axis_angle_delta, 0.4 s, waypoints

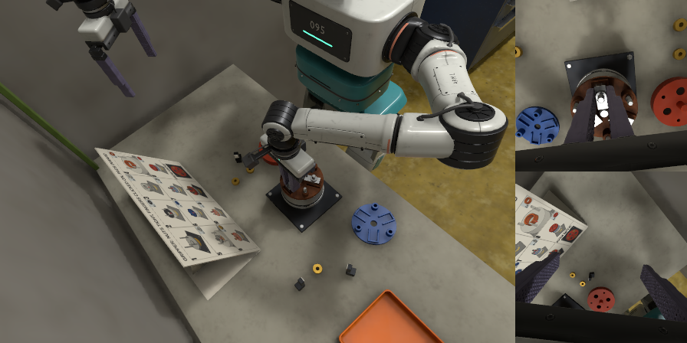R 541 -226 362, 0 0 -100, -82 -58 0, 128. L 429 174 134, 0 0 -100, -4 -100 0, 17. Base. Camera 654 481 866, -22 -47 -86, -74 65 -16

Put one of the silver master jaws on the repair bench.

right position: 0.0 0.0 0.0
left position: 0.0 0.1 4.0; rotation: -0.28 -0.94 0.20 0.1; gripper: 0.0
